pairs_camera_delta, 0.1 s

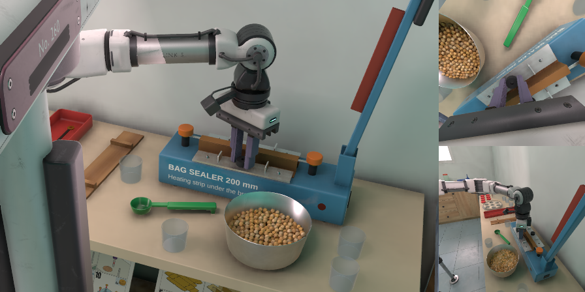R 44 23 1151, -7 85 52, -73 -40 55, 23. Base. Camera 710, 7 -85 -52

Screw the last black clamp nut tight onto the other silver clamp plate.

position x=+0 y=+1 z=+0 rotation rx=+0.0 ry=+0.6 rz=+0.5 grip=+15 | base forward=+0 left=+0 turn_left=+0.0
